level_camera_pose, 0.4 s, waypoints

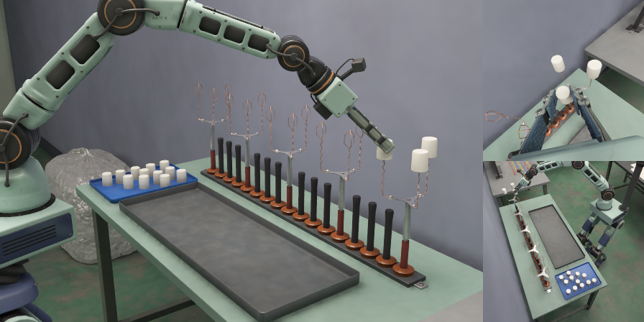R 300 371 1226, 71 70 5, 6 0 -100, 32. Base. Camera 696, -1 32 95, 100 2 0
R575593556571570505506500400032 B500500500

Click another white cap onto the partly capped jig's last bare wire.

R575595556570571504506500400000
